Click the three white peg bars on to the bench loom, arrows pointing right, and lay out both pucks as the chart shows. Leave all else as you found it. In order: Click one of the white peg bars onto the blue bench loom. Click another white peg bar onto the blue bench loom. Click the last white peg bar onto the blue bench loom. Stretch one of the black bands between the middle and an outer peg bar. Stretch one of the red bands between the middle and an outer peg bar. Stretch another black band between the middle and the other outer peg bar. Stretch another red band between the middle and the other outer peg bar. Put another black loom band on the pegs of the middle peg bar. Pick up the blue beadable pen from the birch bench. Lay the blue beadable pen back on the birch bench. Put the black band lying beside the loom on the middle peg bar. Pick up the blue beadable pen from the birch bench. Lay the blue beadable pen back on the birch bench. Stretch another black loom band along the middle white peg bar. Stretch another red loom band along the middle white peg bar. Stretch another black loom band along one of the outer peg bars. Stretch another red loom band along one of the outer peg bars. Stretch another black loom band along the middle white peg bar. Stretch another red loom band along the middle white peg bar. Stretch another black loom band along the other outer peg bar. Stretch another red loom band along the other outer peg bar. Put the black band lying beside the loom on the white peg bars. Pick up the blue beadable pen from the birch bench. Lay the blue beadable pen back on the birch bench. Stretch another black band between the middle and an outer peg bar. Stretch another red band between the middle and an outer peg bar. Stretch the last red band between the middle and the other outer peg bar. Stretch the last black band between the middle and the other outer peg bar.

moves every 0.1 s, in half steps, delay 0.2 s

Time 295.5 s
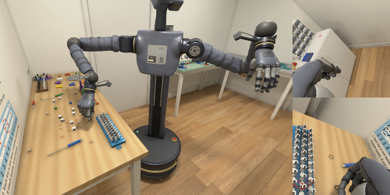C528 R432618408499600496501496400000t517541607i519551608m507544567r490542560l478540554e387536491 L613553387500600500525500597096t515512623i521394624m504394625r487393622l472396602e653558459

R571494442511466502500e535468400
R571496442511466502500e543468401
R571496442511466502500e550474405
R571496442509466502500e548494418
R569496445508466501500e549502426
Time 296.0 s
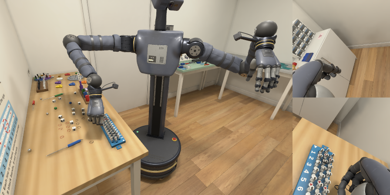C528 R451617393497600506532506406000t517541607i519551608m507544567r490542560l478540554e397529465 L614553387500600500525500597096t515512623i521394624m504394625r487393622l472396602e653558459

R560504452508470501500e553502431
R548510463506476501500
R529518478504486501500
R511522492
R498524502
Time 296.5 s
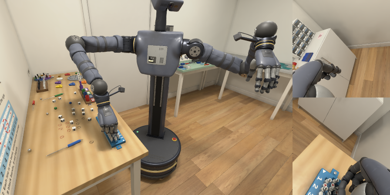C528 R465619382493599511554513417000t517541607i519551608m507544567r490542560l478540554e409530450 L614553387500600500525500597096t515512623i521394624m504394625r487393622l472396602e653558459

R495516507
R494512509
R496508511
R496502509498498502500
R496502511495498505500
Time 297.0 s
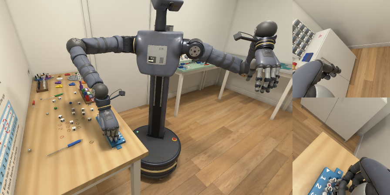C528 R465623383493599511554513417000t517541607i519551608m507544567r490542560l478540554e408533450 L614553387500600500525500597096t515512623i521394624m504394625r487393622l472396602e653558459

R498502511492498510500t501503498m500500501
R499502508489498516500
R501502506486498521500
R503500506484498521500
R503500506483498519500
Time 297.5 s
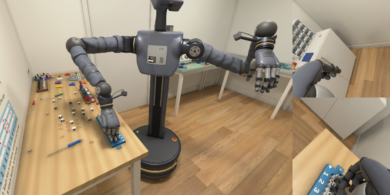C528 R464623385482598502554512417000t517541607i519551608m507544568r490542560l478540554e408532451 L614553387500600500525500597096t515512623i521394624m504394625r487393622l472396602e653558459

R503500506483498519500r500499500
R503500504484498521500
R503500504483496519500l501500501e509508492 Le498500500
R501500508486498515500
R498500511487498508500
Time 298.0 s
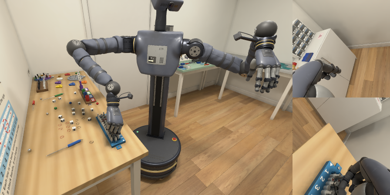C528 R464623386465593487554509416000t517541606i519551608m507544568r490541560l478540554e409535450 L614553387500600500525500597096t515512623i521394624m504394625r487393622l472396602e653558459

R492502514488500502500
R491502516489500498500
R490500514493500497500
R494500511495500497500
R497500507
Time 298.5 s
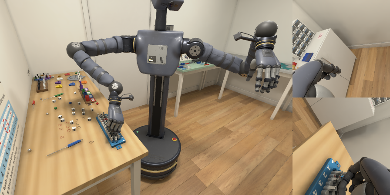C528 R462623389463590478554502416000t517541606i519551608m507544568r490541560l479540555e405538453 L613553387500600500525500597096t515512623i521394624m504394625r487393622l472396602e653558459

hold
hold
R496500501
R494500499
R491500498
R491498496
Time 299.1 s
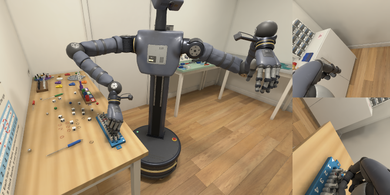C528 R462623389463590477554500416000t517541606i519551608m507544568r490541560l479540555e404539455 L614553387500600500525500597096t515512623i521394624m504394625r487393622l472396602e653558459

R493500497
R493500497
Rl500500499
hold
hold
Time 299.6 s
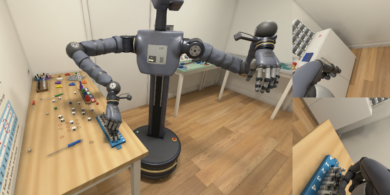C528 R460623388463590477554500416000t517541606i519551608m507544568r490541560l479540555e404538455 L614553387500600500525500597096t515512623i521394624m504394625r487393622l472396602e653558459

R498502498t501505498i501495497m500500499r500501499
R495502497500500498500m500500498r500501498l500501499
R493502493505500493500m500500497l500501498
R492502489510500486500r500501498
R494504489512500479500
R497504492514500477500m500501499
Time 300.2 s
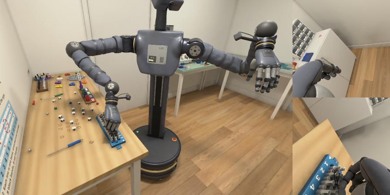C528 R459623387468593480554501416000t517541607i519551608m507544565r490542558l478541553e403537456 L614553387500600500525500597096t515512623i521394624m504394625r487393622l472396602e653558459

R499502494512500479500
R499500496509500484500
R497500496506500491500
Ri501496498
Rt501504498m500499501
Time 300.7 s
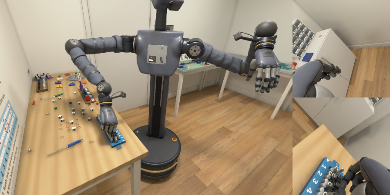C528 R460624386483598490554500416000t517541606i519551608m507545564r490542557l478541552e403534456 L614553387500600500525500597096t515512623i521394624m504394625r487393622l472396602e653558459

hold
R500502500
Rt500502498i500498498m499500502r500500502l501500502
Rt500498499i499503499m499500506r500497504l501499504
Rt500496500i499506500r500499504l501498506
Rt500495501i499506501m500500502r500499503
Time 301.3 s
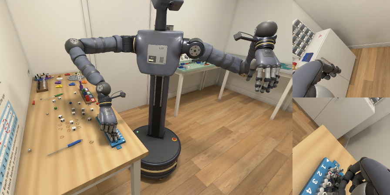C528 R460624386483598490554501416000t517541606i519552607m506544567r490541559l478541554e403534456 L614553387500600500525500597096t515512623i521394624m504394625r487393622l472396602e653558459

Rm500500502r500500502l500499503
Rm500500502r500500502
Rt500497501r500500502l500500501
Ri499502501m500500502r500500502
R500496498m500500502r500500502
R502492498i499503501m500500502r500500502e500490500
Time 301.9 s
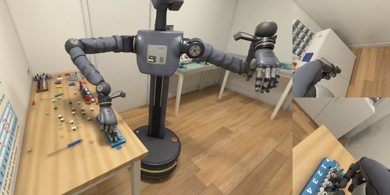C528 R460624386483598490554501416000t517537606i519556607m506544572r490540564l478539559e403534456 L614553387500600500525500597096t515512623i521394624m504394625r487393622l472396602e653558459

R500486500i500502500e498486502
R492482503500504498500t500501500i500500499e495486507
R464482513499512496500e476490533
R435486522499522494500i500499500e463494554
R412494528498528490500
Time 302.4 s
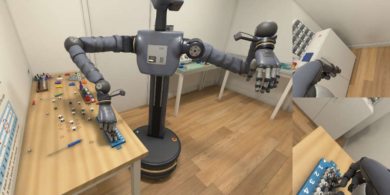C528 R457620387484598490551500414001t517536607i518559608m506544574r490540566l478539559e401531459 L614553387500600500525500597096t515512623i521394624m504394625r487393622l472396602e653558459

R402498530500530490500
R400506529500532490500
R407514527500530490500
R411520526499530492500
R413522526499528492500e483512552
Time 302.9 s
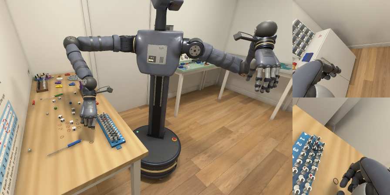C528 R432621394491599493526496403000t517536607i518558608m506544574r490540566l478539559e390534478 L614553387500600500525500597096t515512623i521394624m504394625r487393622l472396602e653558459

R415524526499528492500e487510549
R415522526499528492500e489512549
R416522528499528492500e491512542
R421522525499526492500
R438518519499520494500
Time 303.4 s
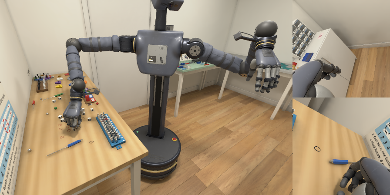C528 R410627401497600493499493400000t517536607i518558608m506544574r490540566l478539559e387537492 L614553387500600500525500597096t515512623i521394624m504394625r487393622l472396602e653558459

R457512512499514496500
R479506506500508498500
hold
R500498500
hold
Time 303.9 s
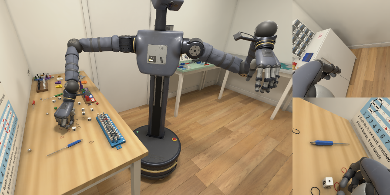C528 R400630404500600493488493401000t517536607i518558608m506544574r490540566l478539559e386538496 L614553387500600500525500597096t515512623i521394624m504394625r487393622l472396602e653558459

R500500500
hold
R500506500
R500510498
R499514496500500502500
R499516496
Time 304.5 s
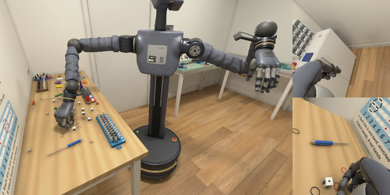C528 R400630404500600493488493401000t517536607i518558608m506544574r490540566l478539559e386539495 L614553387500600500525500597096t515512623i521394624m504394625r487393622l472396602e653558459

R500518498
R498514500
R500510500
R500506500
hold
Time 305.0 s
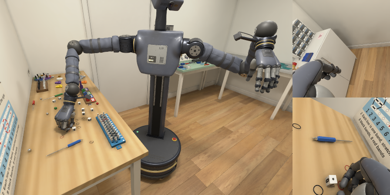C528 R400634403499600493488493401000t517536606i518558608m506544574r490540566l478539559e387541494 L614553387500600500525500597096t515512623i521394624m504394625r487393622l472396602e653558459

R500504500t501500500i500498499
Rt501502499i501496498m500500497r500500497l501500498
Rt501503499i501496498
Rm500500497r500500497l501500497
Rt500498502i499503502m500500502r500500502l500500502
R500500500t500500502i500498502m500500503
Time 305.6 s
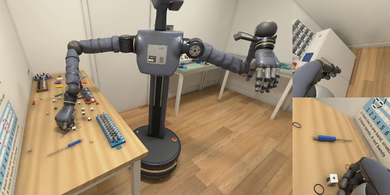C528 R400635403499600493488493401000t518539605i519554606m506544571r490540563l479539557e387541493 L614553387500600500525500597096t515512623i521394624m504394625r487393622l472396602e653558459

Rt500502502m500500503
Rt500503501i501496500
Rt500504500i500497500
Rt500501499i500498499
Rt500503498i500496498m500500497r500500497l500500498
Rl501500497
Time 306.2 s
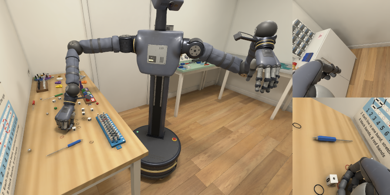C528 R400634403499600493488493401000t518541606i519553608m506544574r490540566l479539560e387541493 L614553387500600500525500597096t515512623i521394624m504394625r487393622l472396602e653558459

Rm500500497r500500497
Rm500500497r500500497l501501497
Rm500500497r500500497
Rm500500497r500500497l500500498
Rm500500497r500500497l500500498
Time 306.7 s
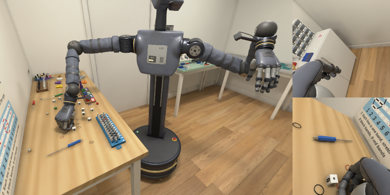C528 R400634403499600493488493401000t518541606i519552607m506544569r490540561l479540555e387541493 L614553387500600500525500597096t515512623i521394624m504394625r487393622l472396602e653558459

R500498500m500500497r500501498
R500494500t500502499m500501498l500501499
R500486500r499502499
R504478501m500500501r499501500
R513470502i500498499
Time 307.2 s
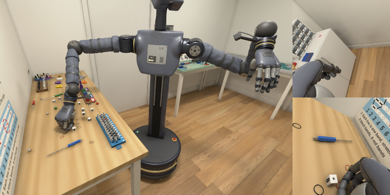C528 R400633403499600493488493401000t518541606i519552608m507544565r490541558l479541553e387540494 L613553387500600500525500597096t515512623i521394624m504394625r487393622l472396602e653558459

R519462503r500500501l500500501
R527460505
R536460506
R546466508m500500501e499488504
R554470506
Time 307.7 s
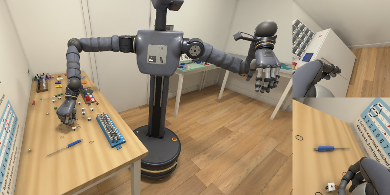C528 R406624404499600493488493401000t518541606i519552608m507544566r490542559l478541554e386537498 L614553387500600500525500597096t515512623i521394624m504394625r487393622l472396602e653558459

R550478507
R536486506
R519494503
R506498501
hold
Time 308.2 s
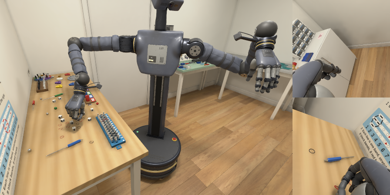C528 R416618406499600493488493401000t518541606i519552608m507544567r490542559l478541554e386536497 L614553387500600500525500597096t515512623i521394624m504394625r487393622l472396602e653558459

hold
R513500502502492500500
R525498504504484501500r500500501
R541498503509474502500
R552496505511466502500
R558496504511464502500
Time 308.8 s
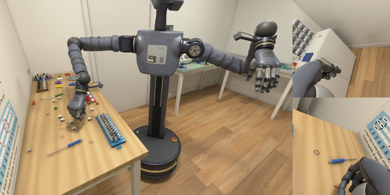C528 R420618407498600495496495400000t518541606i519552608m507544567r490542560l478541554e386535496 L613553387500600500525500597096t515512623i521394624m504394625r487393622l472396602e653558459

R558496506511464502500
R558496506511462502500
R558496506511462502500
R560496505513462502500
R558498506513464502500e512492457
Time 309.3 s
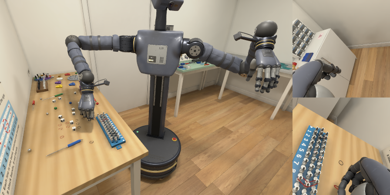C528 R435617408496600504529505404000t518541606i519552608m507544567r490542560l478541554e388531486 L614553387500600500525500597096t515512623i521394624m504394625r487393622l472396602e653558459

R545504504508470501500e512506465
R533514504506478501500e508518476
R517522503504488499500
R505526503
R497522505500500500500
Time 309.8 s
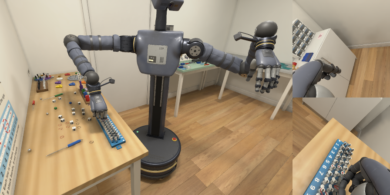C528 R447619410492599511553513416000t518541606i519552608m507544567r490542560l478541554e390533478 L614553387500600500525500597096t515512623i521394624m504394625r487393622l472396602e653558459

R495514507
R496508509
R496506511
R496504511497500505500
R496502511494498509500
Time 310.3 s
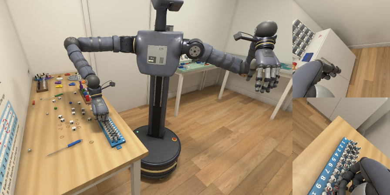C528 R446623411492599511554514417000t518541606i519552608m507544567r490542560l478541554e390534479 L614553387500600500525500597096t515512623i521394624m504394625r487393622l472396602e653558459

R500502510488498514500
R501502508483498519500
R503500506482496522500
R503500506482496524500
R503500506482498524500
